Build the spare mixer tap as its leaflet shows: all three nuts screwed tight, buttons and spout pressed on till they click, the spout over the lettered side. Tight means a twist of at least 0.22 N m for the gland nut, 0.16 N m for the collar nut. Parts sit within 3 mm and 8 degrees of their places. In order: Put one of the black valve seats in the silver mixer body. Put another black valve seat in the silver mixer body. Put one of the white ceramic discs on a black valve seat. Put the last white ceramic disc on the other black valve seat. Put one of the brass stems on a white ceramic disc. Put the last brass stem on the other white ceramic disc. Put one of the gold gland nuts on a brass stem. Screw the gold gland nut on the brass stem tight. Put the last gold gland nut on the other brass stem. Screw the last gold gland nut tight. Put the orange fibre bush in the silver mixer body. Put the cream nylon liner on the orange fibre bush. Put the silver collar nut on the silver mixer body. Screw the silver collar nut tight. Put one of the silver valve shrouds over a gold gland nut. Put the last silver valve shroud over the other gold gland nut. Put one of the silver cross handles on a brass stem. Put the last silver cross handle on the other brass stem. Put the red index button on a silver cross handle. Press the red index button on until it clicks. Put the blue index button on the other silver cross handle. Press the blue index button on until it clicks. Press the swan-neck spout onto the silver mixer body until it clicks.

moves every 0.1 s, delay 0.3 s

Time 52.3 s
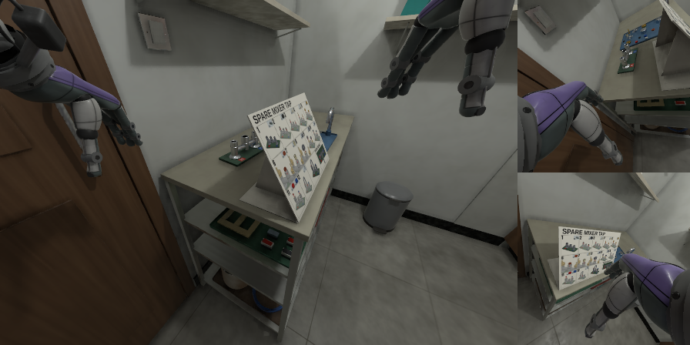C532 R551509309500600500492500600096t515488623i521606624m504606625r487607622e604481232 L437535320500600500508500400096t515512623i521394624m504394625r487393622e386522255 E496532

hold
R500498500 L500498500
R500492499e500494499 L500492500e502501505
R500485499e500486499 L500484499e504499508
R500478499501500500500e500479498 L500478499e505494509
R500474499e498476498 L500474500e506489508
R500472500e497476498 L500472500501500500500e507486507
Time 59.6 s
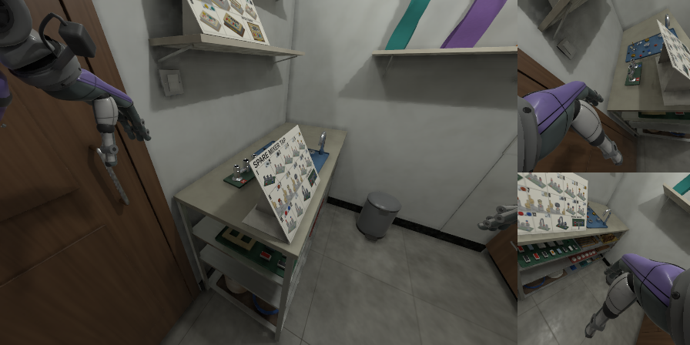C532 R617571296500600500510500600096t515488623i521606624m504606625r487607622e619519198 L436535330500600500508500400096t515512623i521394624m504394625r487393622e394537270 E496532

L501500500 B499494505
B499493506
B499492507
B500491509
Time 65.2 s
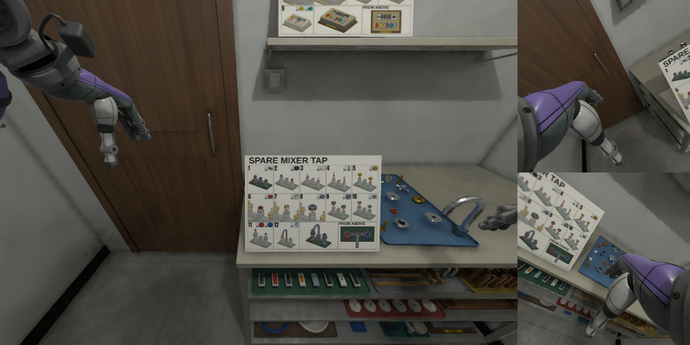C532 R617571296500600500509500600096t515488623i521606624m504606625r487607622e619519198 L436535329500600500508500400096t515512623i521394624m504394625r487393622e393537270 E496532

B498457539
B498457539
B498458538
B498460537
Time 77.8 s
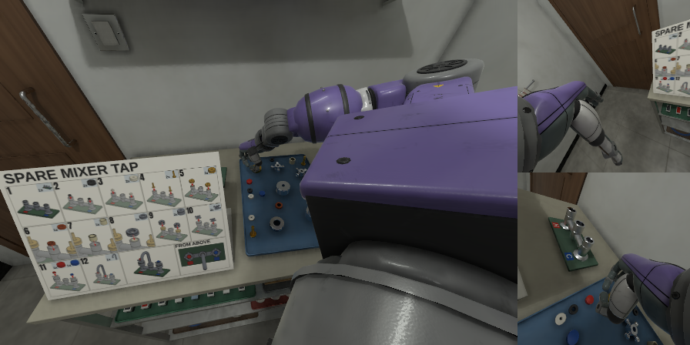C542 R490599364500600500436500577000t518534605i519556607m506543569r490541561e578528329 L394542207500600500586500449096t515512623i521394624m504394625r487393622e425532129 E441543

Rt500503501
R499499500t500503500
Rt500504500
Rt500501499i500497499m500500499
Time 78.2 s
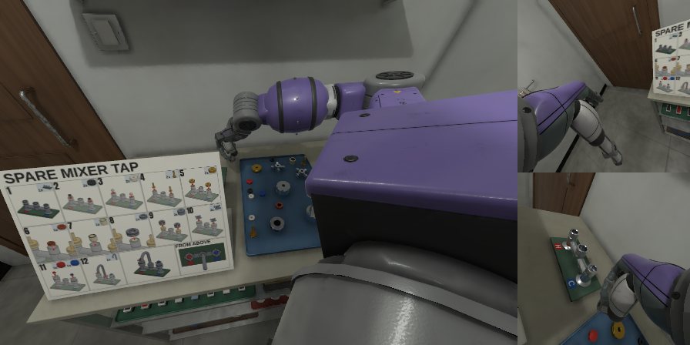C542 R473593366501600500435501576000t517539606i519552608m506543574r490540566e564533338 L394543207500600500586500449096t515512623i521394624m504394625r487393622e425532129 E441543

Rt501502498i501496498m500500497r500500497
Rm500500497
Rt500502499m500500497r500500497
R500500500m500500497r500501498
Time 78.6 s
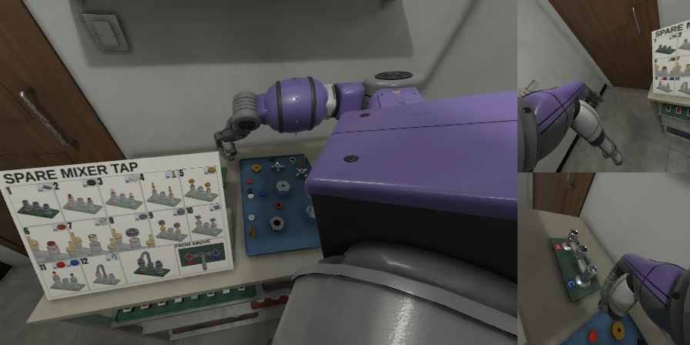C542 R473592366500600500435500576000t517540607i519552608m506543574r490540566e564533338 L394542207500600500586500449096t515512623i521394624m504394625r487393622e425532129 E440543

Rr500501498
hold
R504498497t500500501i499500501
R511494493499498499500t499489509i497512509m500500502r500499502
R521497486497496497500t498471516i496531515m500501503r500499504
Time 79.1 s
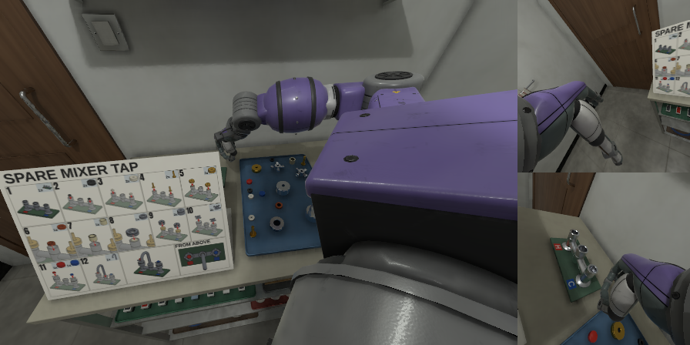C542 R473593366500600500435500576000t517540606i520551608m507543569r490541562e564533338 L394542207500600500586500449096t515512623i521394624m504394625r487393622e425532129 E440543

R531506480496495496500t498468513i496535512m500501504r500499504
R537516476495494496500i499523505m500500503
R538521475496494496500t499490502i500510501
R535524476496495496500
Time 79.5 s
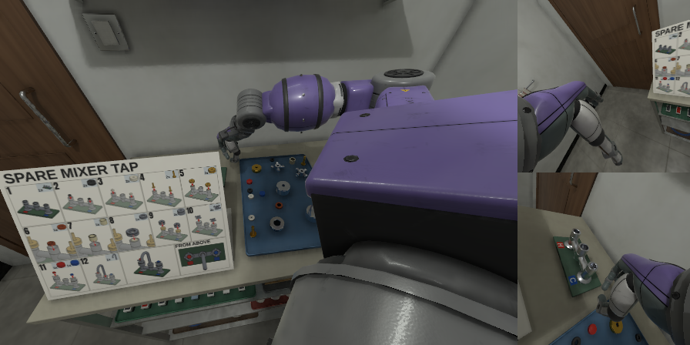C542 R477591363502600499433502574012t516527617i516565619m507543571r490540563e568531336 L394542207500600500586500449096t515512623i521394624m504394625r487393622e425532129 E441543

R532527478496496497500i500501500
R523524484497496498500e511496490
R513520492
R504514497499499499500
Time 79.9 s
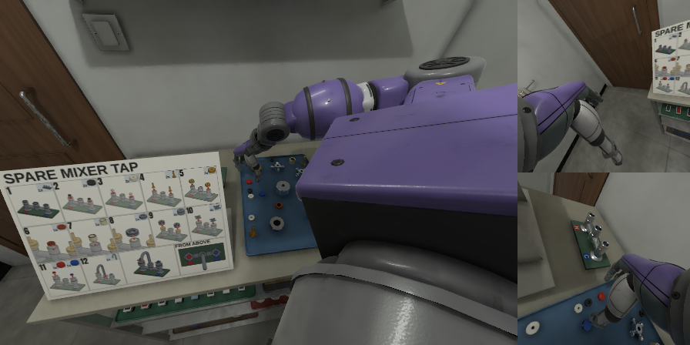C542 R493599353508599494428510568047t515505623i515589624m507543574r490540566e578526329 L394542207500600500586500449096t515512623i521394624m504394625r487393622e425532129 E440543

R501508499
hold
R500501501
hold
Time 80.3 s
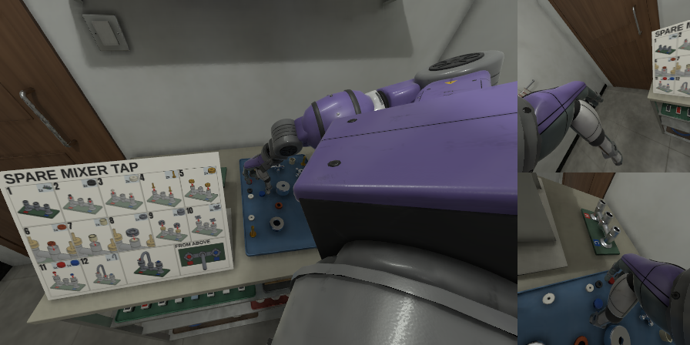C542 R499608349510599491425514565047t515504624i515589624m507543574r490540566e580525326 L394543207500600500586500449096t515512623i521394624m504394625r487393622e425532129 E440543

R500500500
hold
hold
hold
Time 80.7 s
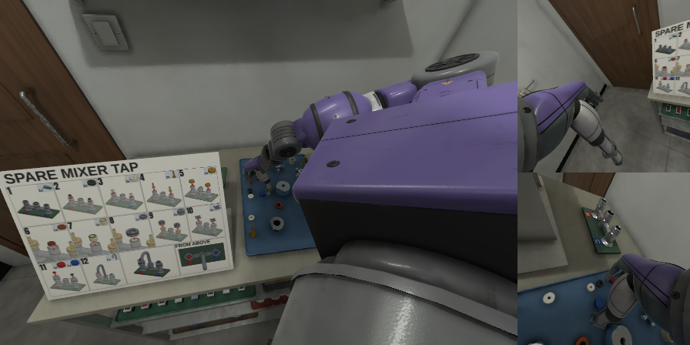C542 R499608349511599491425514565047t515504624i515589624m507543574r490540566e580525327 L394543207500600500586500449096t515512623i521394624m504394625r487393622e425532129 E440543

R497506499
R495512497
R496515497
R499513499
R500511500
R501508500
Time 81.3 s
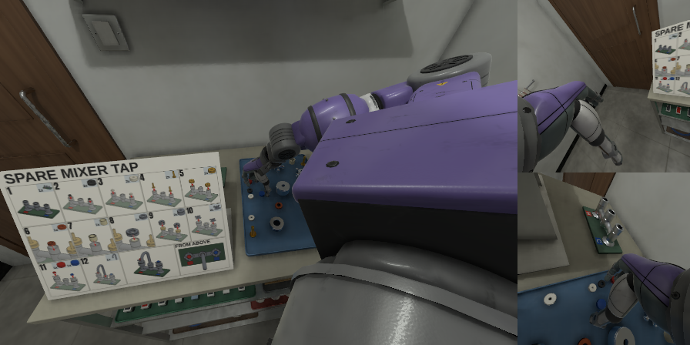C542 R498611348511599491425514565047t515504624i515589624m507543574r490540566e579526328 L394543207500600500586500449096t515512623i521394624m504394625r487393622e425532129 E440543

R504504503
R510502506
R513502508
R514502509
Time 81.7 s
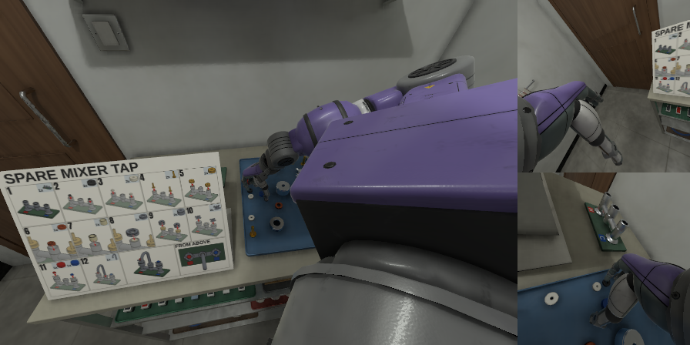C542 R498615348510599491425514565047t515504624i515589624m507543574r490540566e577528329 L394543207500600500586500449096t515512623i521394624m504394625r487393622e425532129 E440543

R514502509
R514502508
R514502509
R514502509i499500501
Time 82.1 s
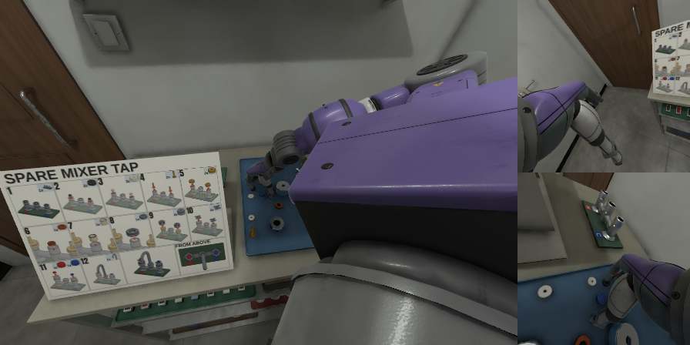C542 R502615351510599491425513565047t515504624i515589624m507543574r490540566e579526328 L394543207500600500586500449096t515512623i521394624m504394625r487393622e425532129 E440543

R513502508
R512501507
R508498504
R504494502i500498500
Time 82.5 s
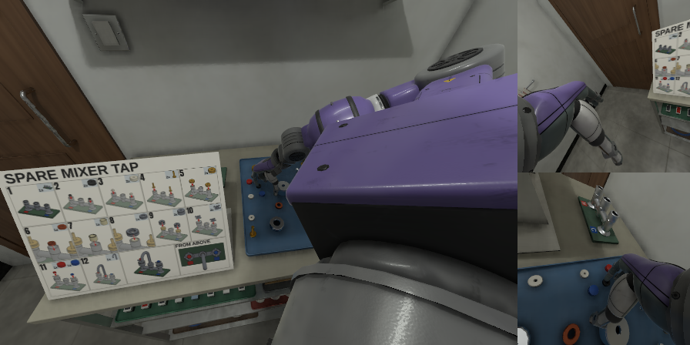C542 R507615354510599491425513565047t515504624i515590624m507543574r490540566e582523325 L394543207500600500586500449096t515512623i521394624m504394625r487393622e425532129 E440543

R501491501i500499500e504499496
R500492500
R499495500
R500498500
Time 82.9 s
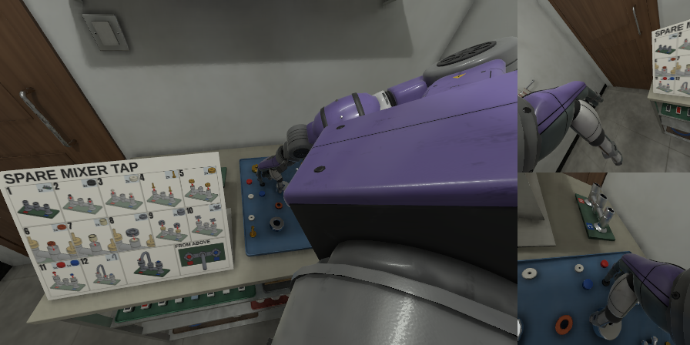C542 R510614356510599491425514565047t515504624i514589625m507543574r490540566e582521324 L394543207500600500586500449096t515512623i521394624m504394625r487393622e425532129 E440543

hold
hold
R496498505502502502500t501501499i501498496
R492497511505504505500t501505493i501492487
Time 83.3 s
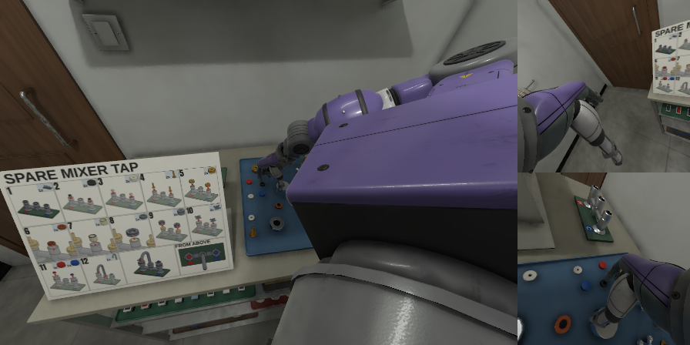C542 R510611356511599491425514565047t515504624i514589625m507543574r490540566e583521323 L394543207500600500586500449096t515512623i521394624m504394625r487393622e425532129 E440543

R487500516506505507500t501511484i501489484
R485505518506506507500t500510485i501490488
R489509514505504505500t500510490i501490495
R495510507t501510496i501494499
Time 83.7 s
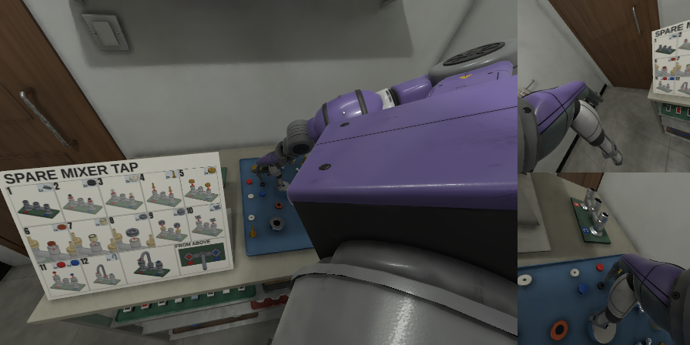C542 R508611358507600494427510567042t516507622i515584619m507543574r490540566e583522323 L394543207500600500586500449096t515512623i521394624m504394625r487393622e425532129 E440543

R500507502t501505499i501495500
R500504500i500497500
hold
Rt500501500
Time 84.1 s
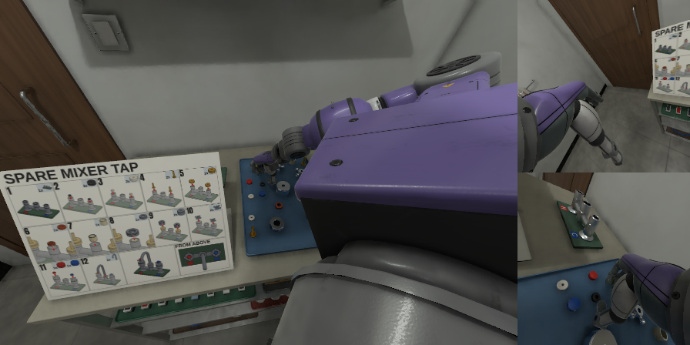C542 R504614364500600500430500572021t516521606i517571607m507543574r490540566e581526326 L394543207500600500586500449096t515512623i521394624m504394625r487393622e425532129 E441543

Rt500499500
Rt500502499i501497499m500500499r500501499
Rt500502500i500500501m500500501r500500501
Rt500503500i500498500m499500500r500500499
R500501500i499501501m500500501r500500501
R500506500i500501500
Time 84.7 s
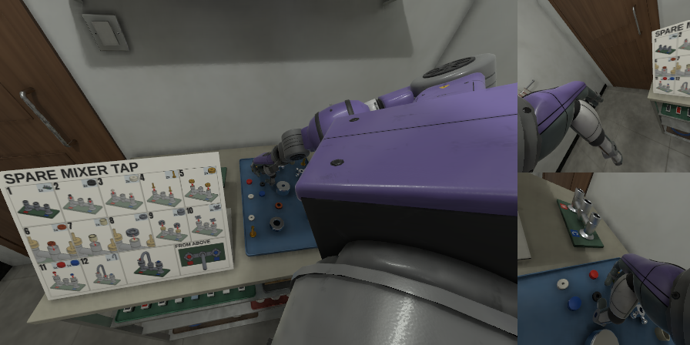C542 R504615364500600500430500572016t517524606i518567607m507543573r490540565e581526326 L394543207500600500586500449096t515512623i521394624m504394625r487393622e425532129 E440543

R500512501
R500515501
R500514501
R500511500
R500508500
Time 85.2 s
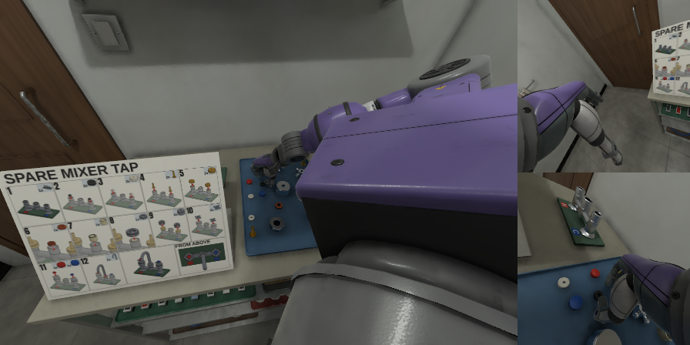C542 R504618364500600500430500572014t517526606i517568608m507543574r490540566e580528327 L394543207500600500586500449096t515512623i521394624m504394625r487393622e425532129 E440543

hold
hold
hold
Rt501505500i501495500
